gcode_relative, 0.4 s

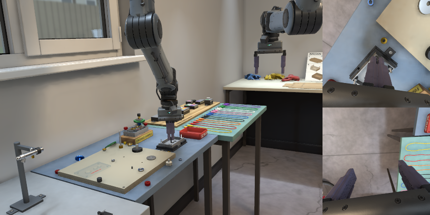R 507 -95 1100, 0 0 -100, 0 100 0, 94. L 250 266 860, 0 0 -100, -37 93 0, 4. Base. Camera -828 -188 1239, 89 40 -21, 40 -91 -6

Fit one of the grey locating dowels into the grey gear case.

T2 G91 G1 X0.7 Y0.8 Z-2.1 A0.0 B0.0 C0.0 S0.1
